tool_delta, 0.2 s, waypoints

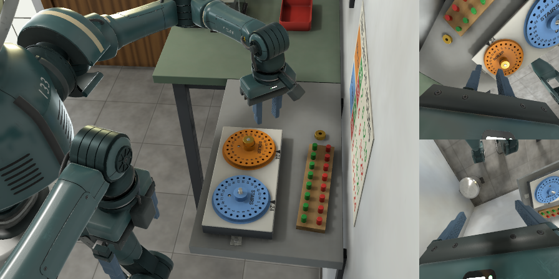R -176 638 403, 0 100 0, 36 0 93, 110. L 60 756 795, -3 100 6, -92 0 -39, 34. Base. Camera 885, -7 72 69, 100 9 0

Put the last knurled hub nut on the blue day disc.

R500500500 L504460508505496554500 B500500500
